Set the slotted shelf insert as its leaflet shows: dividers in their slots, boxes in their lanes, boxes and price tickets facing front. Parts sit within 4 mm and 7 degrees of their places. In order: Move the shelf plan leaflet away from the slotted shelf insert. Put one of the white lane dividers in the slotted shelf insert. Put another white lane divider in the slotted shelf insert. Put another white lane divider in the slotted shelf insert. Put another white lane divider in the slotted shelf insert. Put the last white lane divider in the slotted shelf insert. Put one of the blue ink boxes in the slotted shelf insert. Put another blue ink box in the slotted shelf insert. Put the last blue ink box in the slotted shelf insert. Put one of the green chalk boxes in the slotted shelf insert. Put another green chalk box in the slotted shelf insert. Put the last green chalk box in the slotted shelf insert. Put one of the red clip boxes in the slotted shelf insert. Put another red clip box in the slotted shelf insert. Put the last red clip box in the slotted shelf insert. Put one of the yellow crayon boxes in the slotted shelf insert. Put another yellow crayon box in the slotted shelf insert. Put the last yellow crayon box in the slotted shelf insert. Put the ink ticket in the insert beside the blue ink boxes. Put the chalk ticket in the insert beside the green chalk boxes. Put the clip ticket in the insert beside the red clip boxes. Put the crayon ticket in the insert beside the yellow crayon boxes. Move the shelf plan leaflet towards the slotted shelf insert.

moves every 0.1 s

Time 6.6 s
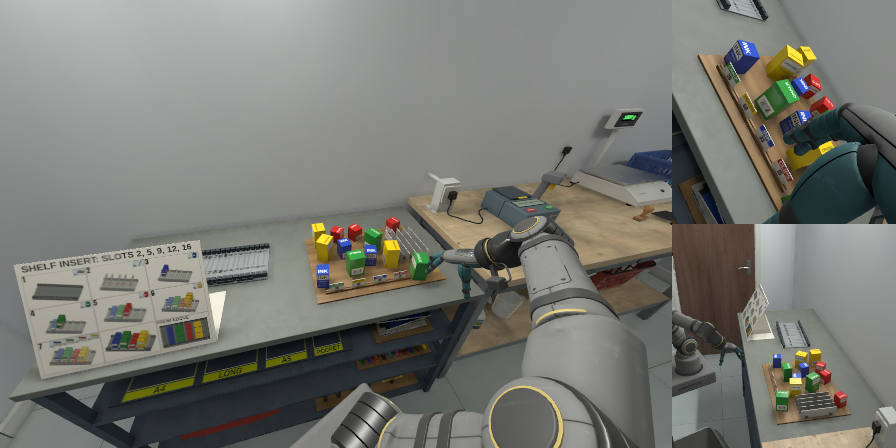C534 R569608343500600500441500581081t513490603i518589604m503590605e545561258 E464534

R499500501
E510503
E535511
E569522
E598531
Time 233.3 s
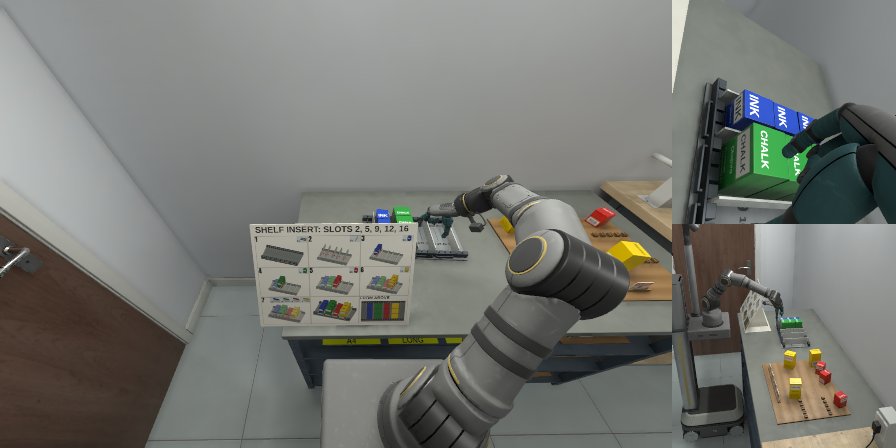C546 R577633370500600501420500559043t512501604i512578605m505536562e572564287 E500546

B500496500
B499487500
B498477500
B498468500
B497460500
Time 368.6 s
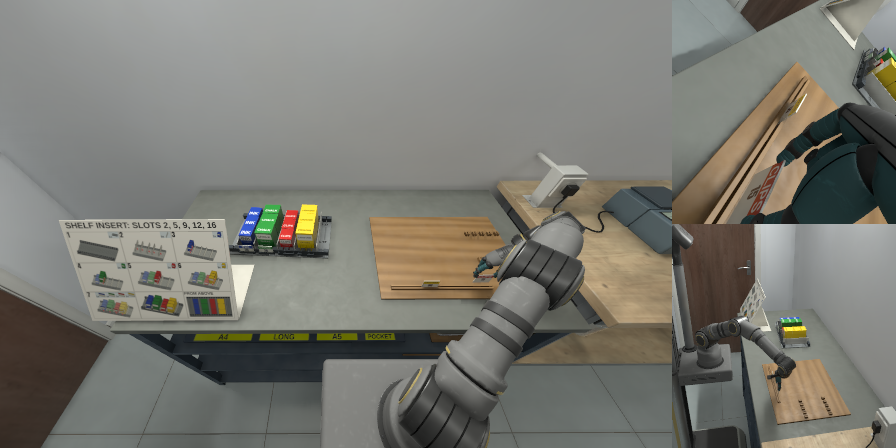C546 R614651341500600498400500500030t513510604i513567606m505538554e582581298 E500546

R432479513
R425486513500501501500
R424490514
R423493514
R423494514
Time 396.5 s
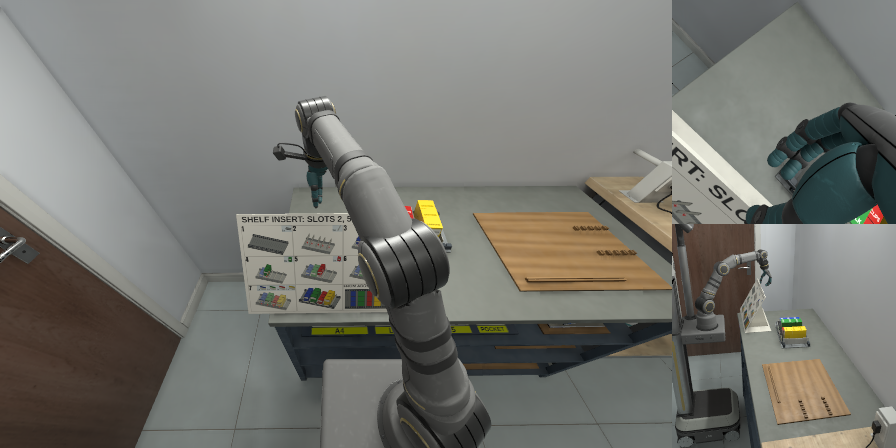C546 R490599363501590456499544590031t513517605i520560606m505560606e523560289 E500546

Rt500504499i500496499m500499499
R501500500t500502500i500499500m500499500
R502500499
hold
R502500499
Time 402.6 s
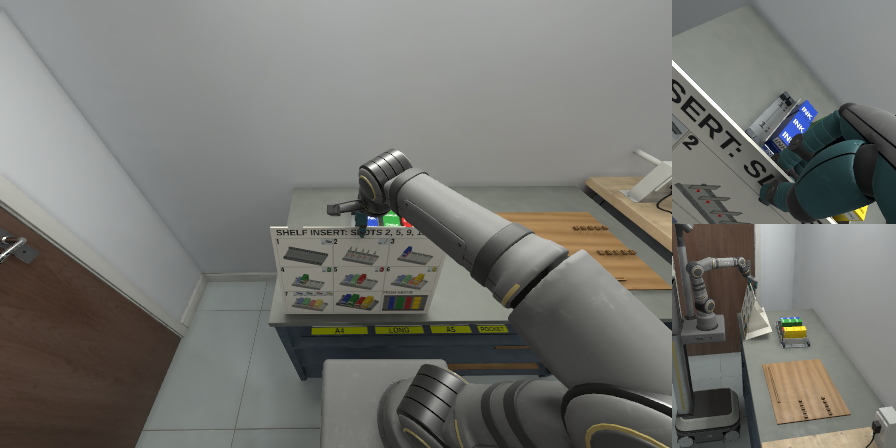C546 R518600338500599484499516599000t512534604i519543606m505544605e557550249 E500546

R501504520492500500500
R499506526490500500500
R499508529489500500500
R500510530489500500500
R501511529489500500500
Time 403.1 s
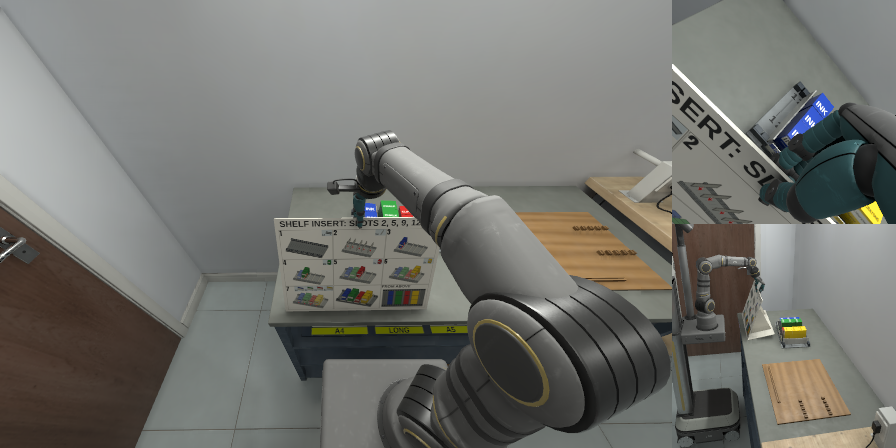C546 R518604349500595468499532595000t512534604i519543606m505544605e544548262 E500546

R501511527490500500500
R500511524490500500500
R500509518493500500500
R501506512495500500500
R501503506
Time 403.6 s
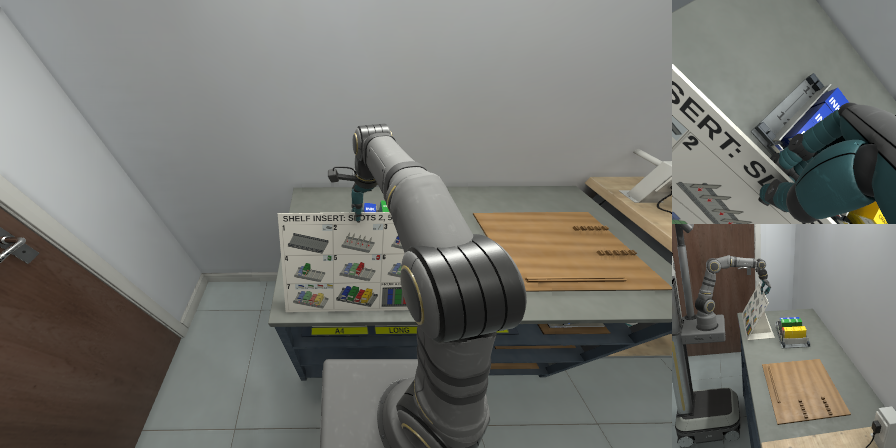C546 R517608357501590457499543590000t512534604i519543606m505544605e532552276 E500546

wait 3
R501500500t502516493i498491496m500492496
Rt499500500i500499500m500499500
Rt500499500i500501500m500501500
Rt500499500i500502500m499502500
Rt500499499i500504500m500502499
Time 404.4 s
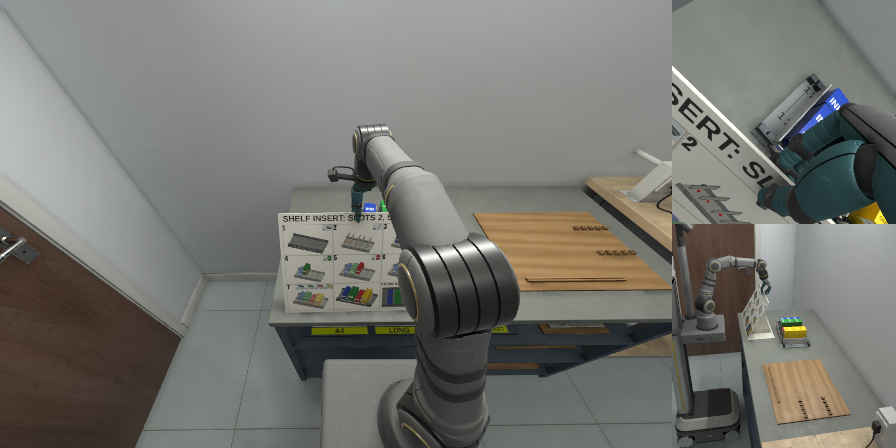C546 R517608358501590457499543590001t512531605i520545606m505545605e532552277 E500546

Rt500498500i500503500m500503500
Rt500492500i500509500m500508500
Rt501488500i500512499m500512500
Rt501491500
hold
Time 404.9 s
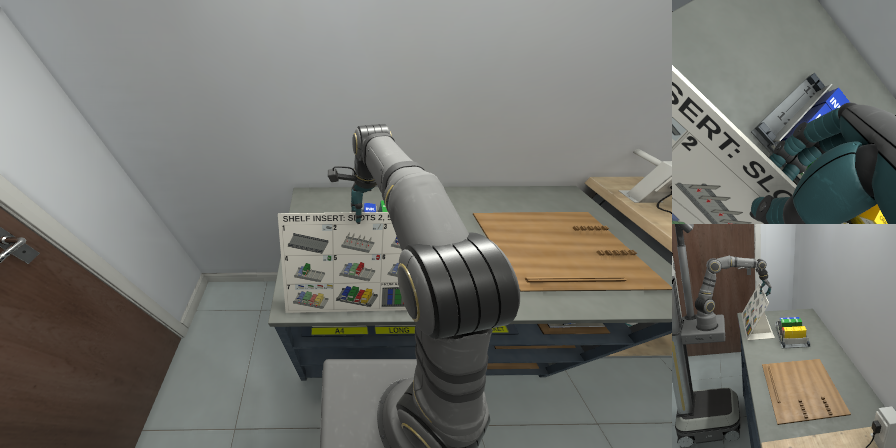C546 R517608358501590457499543590022t513521604i520557605m505556605e532552277 E500546

Ri500502500
hold
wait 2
R501490505
R501481510
R501474514
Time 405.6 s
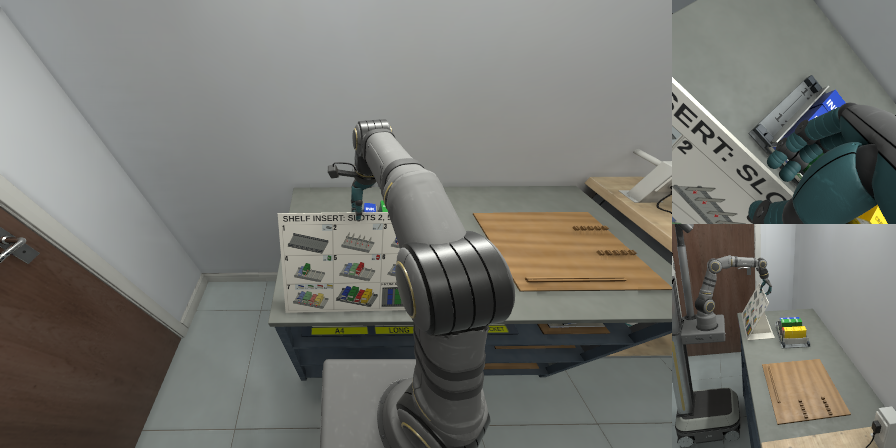C546 R517605359501590457499543590026t513520604i520559605m505559605e531553279 E500546

R501475514
R501483510
hold
hold
hold
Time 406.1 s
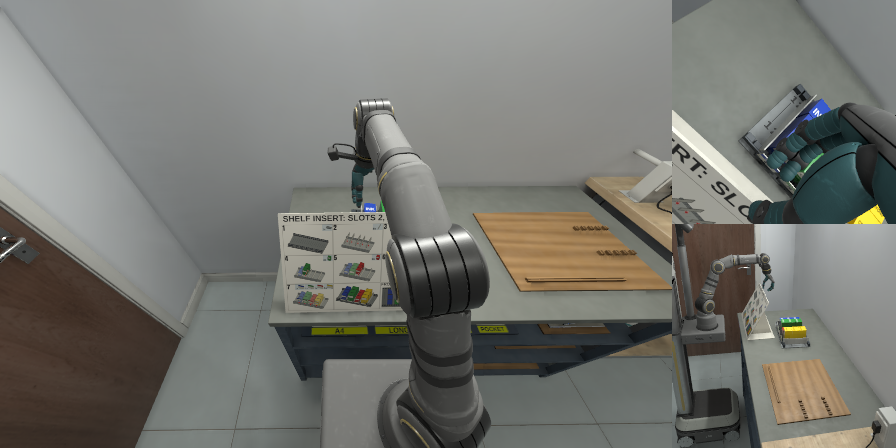C546 R517599363501590456499544590026t513520604i520559605m505559605e529555283 E500546

R503489490t500497500i500503500m500503500
R506478479t500491500i500509500m500509500
R509465465t500486500i500514500m500514500
R511458456t500488500m500512500
R512453451499500500500
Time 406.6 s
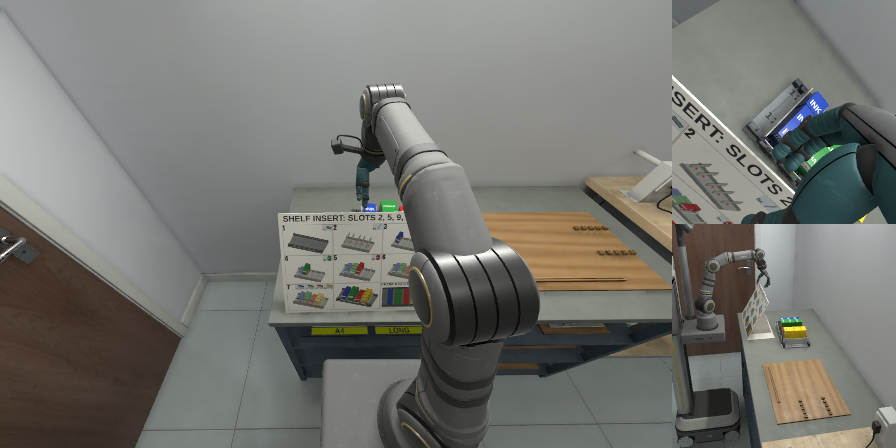C546 R520588352501590457499543590050t513508604i520571605m505571605e535551273 E500546

R513452449
R512454451
R511459457
R507472472
hold
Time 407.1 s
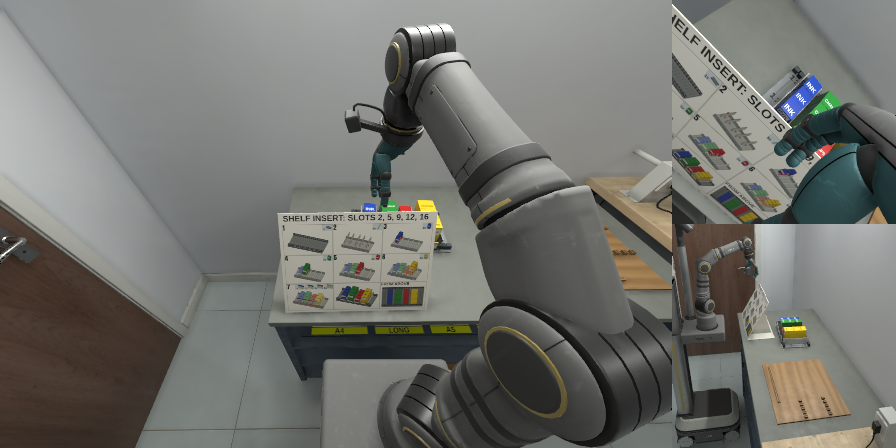C546 R524570333500590457499543590055t513505604i520573605m505574605e546548261 E500546

hold
hold
R501500500
hold
hold
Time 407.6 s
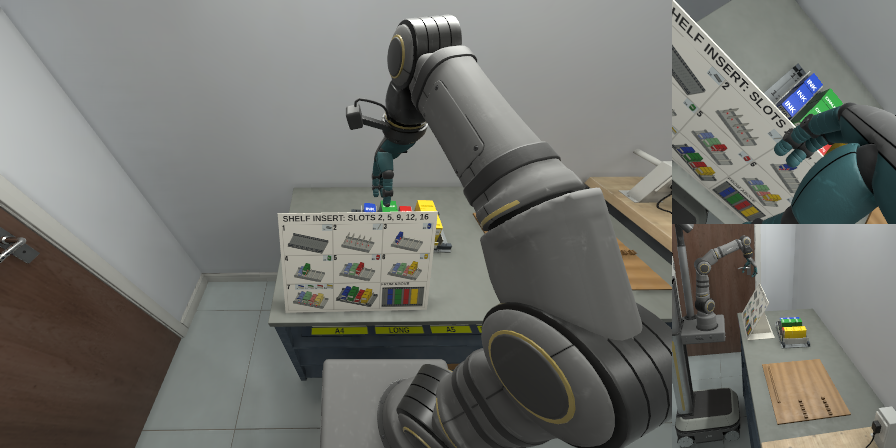C546 R525569332501590456499544590055t513505604i520573605m505574605e546548260 E500546

hold
hold
hold
hold
hold
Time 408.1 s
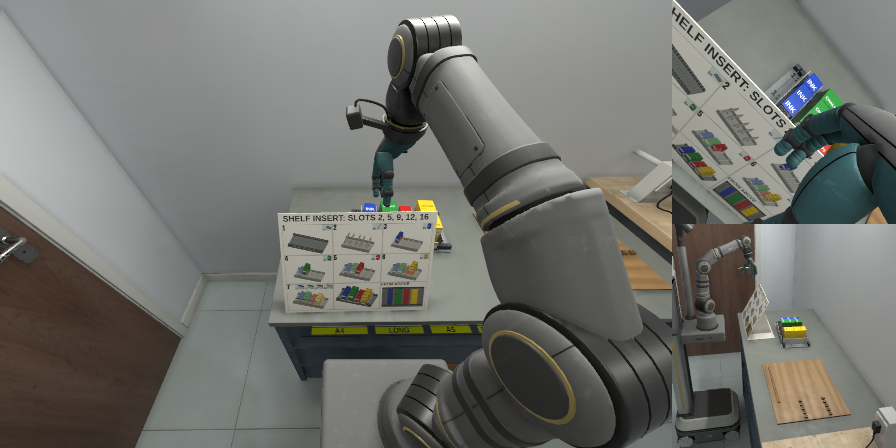C546 R525569331501590456499544590055t513505604i520573605m505574605e546548260 E500546

done
